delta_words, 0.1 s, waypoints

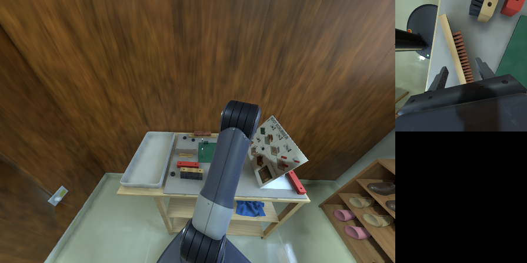R 167 668 486, -22 97 -12, -49 -1 87, 68. Base. Camera 1566, 0 61 79, 100 0 0

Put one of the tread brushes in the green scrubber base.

R left 9 down 29 near 6 tipaway 0 B501500500
